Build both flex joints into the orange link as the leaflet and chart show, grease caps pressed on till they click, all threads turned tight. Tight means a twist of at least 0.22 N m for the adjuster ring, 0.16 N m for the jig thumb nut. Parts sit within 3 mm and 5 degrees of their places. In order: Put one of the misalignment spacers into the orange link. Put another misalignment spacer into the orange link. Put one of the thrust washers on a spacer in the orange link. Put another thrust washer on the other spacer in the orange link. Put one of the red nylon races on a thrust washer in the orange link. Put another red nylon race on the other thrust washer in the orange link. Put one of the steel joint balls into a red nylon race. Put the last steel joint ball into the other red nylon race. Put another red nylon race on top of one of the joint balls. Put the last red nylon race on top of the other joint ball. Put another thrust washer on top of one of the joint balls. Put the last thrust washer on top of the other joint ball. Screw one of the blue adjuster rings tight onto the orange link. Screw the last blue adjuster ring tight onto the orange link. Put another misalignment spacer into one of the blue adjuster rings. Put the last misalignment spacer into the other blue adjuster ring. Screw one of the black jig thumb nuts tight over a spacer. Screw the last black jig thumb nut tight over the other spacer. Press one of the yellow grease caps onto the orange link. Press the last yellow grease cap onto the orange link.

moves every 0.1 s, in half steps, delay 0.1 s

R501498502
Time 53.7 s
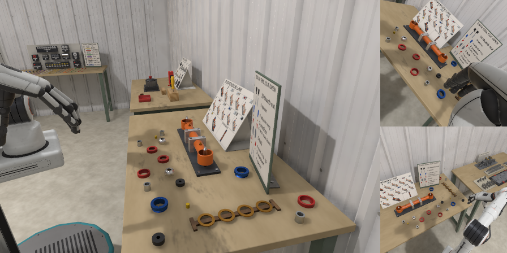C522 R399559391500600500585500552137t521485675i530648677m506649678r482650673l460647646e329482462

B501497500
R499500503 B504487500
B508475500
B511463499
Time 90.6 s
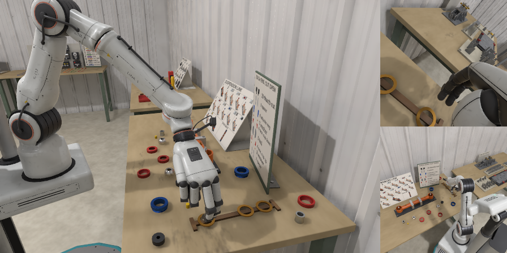C522 R505620390500600501537500407061t521526677i534608678m509608678r486557594l470555585e409490430

R498500501
hold
hold
R498500501
hold
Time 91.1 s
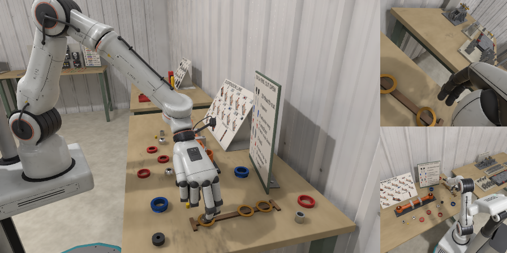C522 R505620390500600500537500407061t521526677i534608678m509608678r486557594l470555585e409490430

hold
hold
R508510499t500505500i500495500m500494500
R515524499
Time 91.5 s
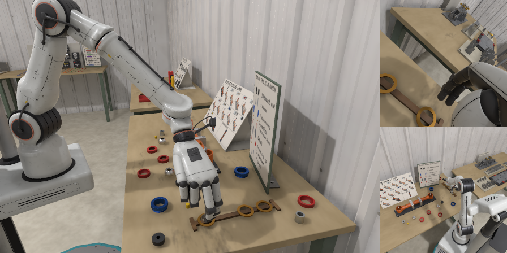C522 R506621390500600500537500407059t521527677i534606678m509606678r486557594l470555585e410491430

R513538500i500495500m500494500
R506544500t500499500i500499500m500499500
R502534499t500505499i500497499m500497499r500500499l500500499
R500520500t500501500i500498500m500499500r499500500l500500499
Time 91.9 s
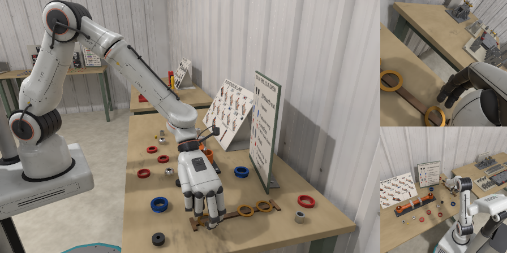C522 R508630390500600500537500407050t522530676i534601678m509601678r486557594l470555585e416495429

R498508501t500502500m500498499r499500500
Rt500507499i500496500m500496499r500501497l500501497
Rt501513498i499493499m500494498r501500496l501501496
Rt500499501i500501500m500502501r501500501l501500501
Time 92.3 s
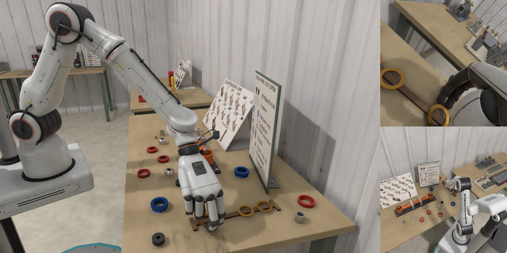C522 R508631390500600500537500407038t522538675i533597678m509596677r486557591l470556582e417495429

Rr500500503l500500502
Rt499491502i501505501m501505502l500500503
Ri500502500m500501500l500499501
Rt500499500
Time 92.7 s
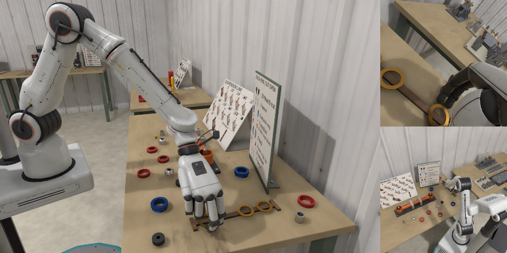C522 R508631390500600500537500407048t521531677i534601678m509601678r486557593l470556584e417495429

Rt500507500i500496500m500496500
Rt500513499i500490500m500490500
Rt500514499i500488500m500488500
Rt500503499i500500499m500498499
Rt501508498i499498499m500495498r500500499l501501499
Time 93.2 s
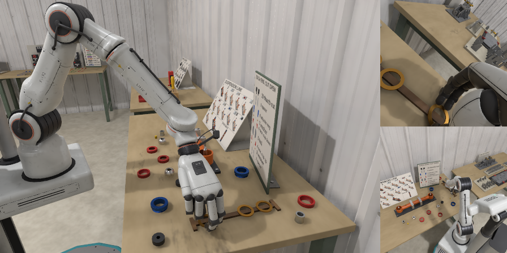C522 R508630390500600500537500407032t521540677i534592678m509594679r486557593l470555584e417495429

Rt501508498i499497499m500495498r500500496l501501497
Rt501507499i500496500m500495499l501500496
Rr500500496l500500496
Rt501508498i500498500m500494498r500501496l500501497
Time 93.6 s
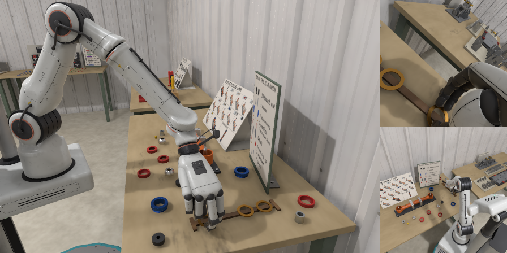C522 R508630390500600500537500407028t521543676i533590677m509594679r486557590l470556582e417495429

Rt501509498l500501497
Rt501510498i499497500m500493498r500501497l500501497
R498498501t501511497i499497499r500501497l500501497
R496482501
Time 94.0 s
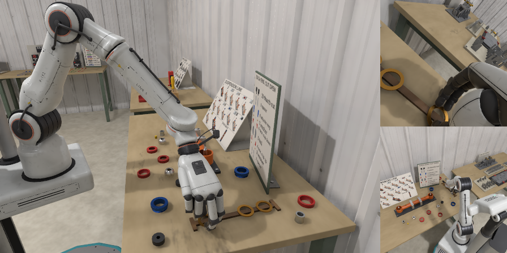C522 R508630390500600500537500407028t521543676i533590678m509594679r486558585l469557577e417495429

R496462508500498500500t502512497i500496499m499491497r499501497l500501498
R496452525500494500500t502513497r499501497l500501498
R495454546500490500500t502514496i500495499m499490496
R493462579501486502500r500502498l501501498
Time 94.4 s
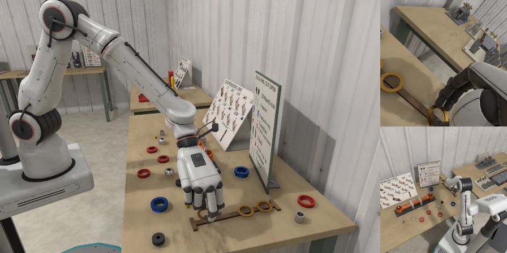C522 R508624392501600500539500408027t521543676i533589678m509594679r486559582l469558574e412492430

R490468605501482502500
R488472618500480500500
R487472621500478500500
R487472621501478502500
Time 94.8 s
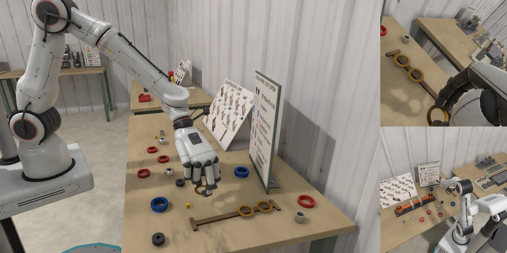C522 R506616417501600499552499414027t521543676i534589678m509594679r486561581l469559573e402487439

R488474618503478503500
R489474620503478503500
R488472618503478501500
R488472618504478501500
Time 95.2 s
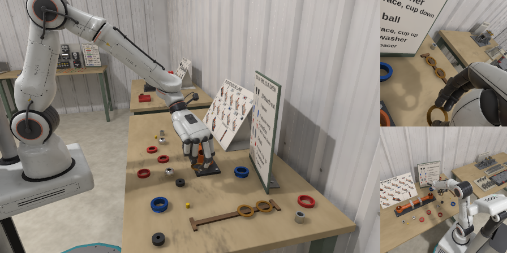C522 R503610440500600498563499423027t521543676i534589678m509594679r486561581l469559573e397486443

R488474618504478501500
R489478620503478501500
R489484620503478501500
R489492622503478503500
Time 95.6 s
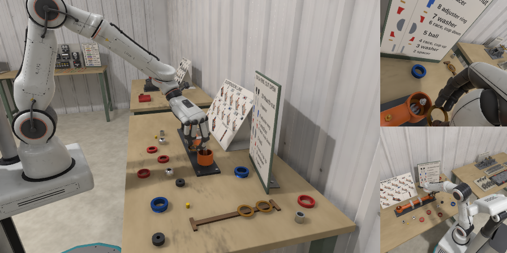C522 R501605466501600499575498434027t521543676i534589678m509594679r486561581l469559573e394485448

R489496620503478503500
R489498622503478501500
R488498625502478499500
R489498622504478501500
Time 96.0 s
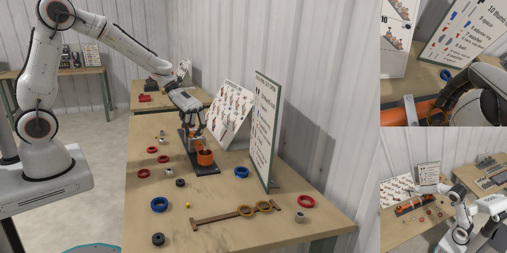C522 R498604496500600498586499449027t521543676i534589678m509594679r486561581l469559573e396488458

R489498620504478501500
R489498620503476501500
R489498620503478501500
R489496620504478501500
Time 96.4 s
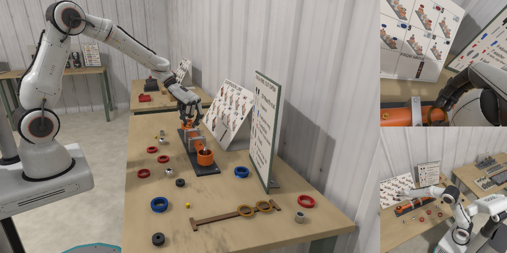C522 R496603524500600498593500464027t521543676i534589678m509594679r486561581l469559573e399492468

R489498620504478499500
R489498620504478499500
R490502611502480499500
R493504583503484501500
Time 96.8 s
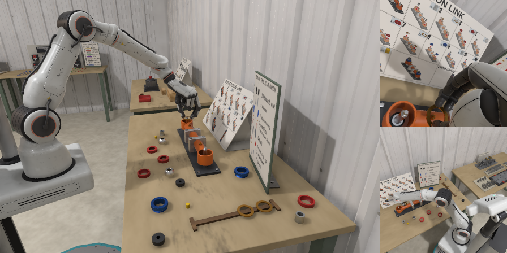C522 R493603550500600499598500479026t521544676i534589678m508592678r486561581l469559573e401499479

R496506550504490501500
R499502522
R501500504504498499500
R501498497
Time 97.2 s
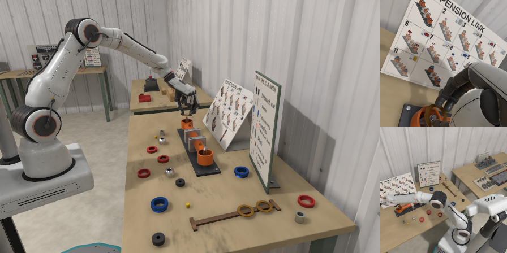C522 R492604560500600499599500485026t521544676i534589678m508592678r486561581l469559573e402502482

hold
hold
hold
R501496496
R502496495
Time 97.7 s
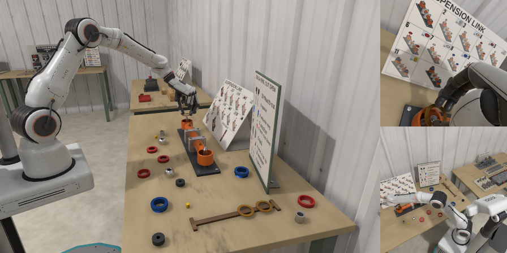C522 R492604560500600500599500486026t521544676i534589678m508592678r486561581l469559573e402502482

hold
hold
R499498496
R499500490510500503500
R499504485519500506500
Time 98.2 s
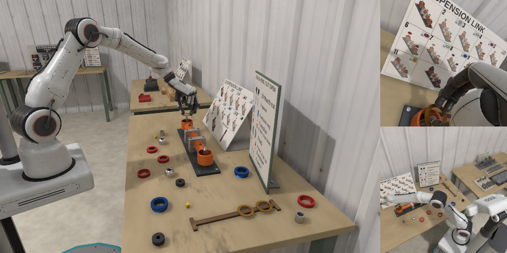C522 R493604560500600500599500486026t521544676i534589678m508592678r486561581l469559573e402502482

R500512487
R498520494
R497526499
R499522498
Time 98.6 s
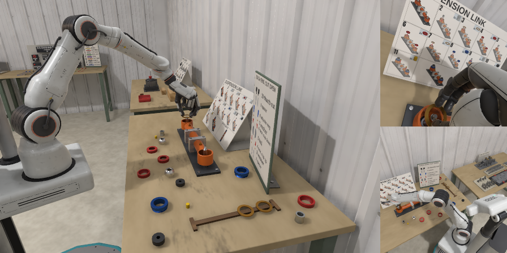C522 R492608559497600508599504486026t521544676i534589678m508592678r486561581l469559573e403500479

R501516496
R501510496
R499504496
hold
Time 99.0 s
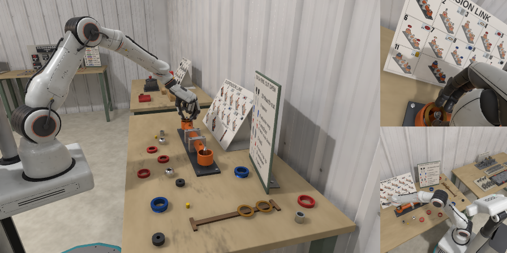C522 R493612559497600508599504486026t521544676i534589678m508592678r486561581l469559573e403501480

hold
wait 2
R500498500
hold
hold
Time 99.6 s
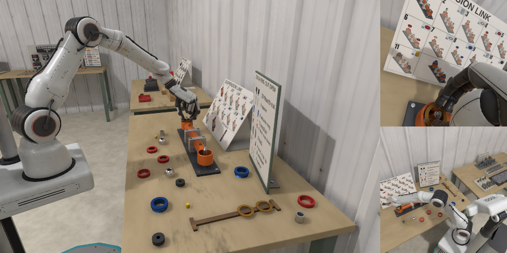C522 R492612559497600508599504486026t521544676i534589678m508592678r486561581l469559573e403501480

hold
Rt501511497i499497499m500495498
Rt501499499i499506500m500503499r500499502l501498505
Rt500486500i500513500m501512499r500499507l502496507
Rt500481501i500514500m501514500r500497511l501498506
Ri500512500l500499503
